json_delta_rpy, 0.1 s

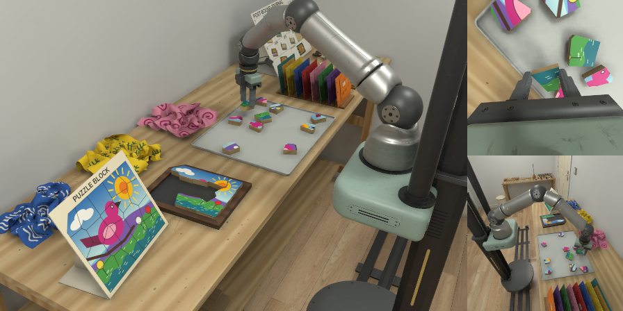R 629 -256 860, 0 0 -100, -88 48 0, 49. Base. Camera -132 1209 1651, 41 -74 -53, -87 -49 1

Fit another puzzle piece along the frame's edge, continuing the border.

{"arm": {"position": {"x": -2.5, "y": 20.9, "z": 2.2}, "rotation": {"roll": 0.0, "pitch": -0.1, "yaw": 6.8}, "grip": 0.41}}
